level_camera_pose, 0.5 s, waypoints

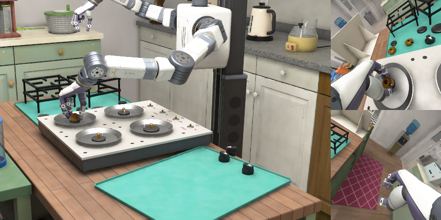R -414 360 2524, 0 100 1, -96 0 -28, 31, tips 15 24 124, 24 69 126, 6 69 125, -10 40 66, -21 39 60. L -315 544 1670, -1 100 -1, 88 1 -48, 31, tips 15 -21 124, 23 -67 126, 6 -68 126, -10 -42 56, -22 -42 51. Base. Camera 628, 0 30 95, 100 -1 0
R396590881500600501404500472031t500500500i500500500m500500500r500500500l500500500 L421636668499600499588501452031t500500500i500500500m500500500r500500500l500500500 B500500500

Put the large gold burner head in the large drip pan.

R396590881500600501404500472032 L418627671500600500588500452076t500520499i500474500m500475500r500502508l500502504
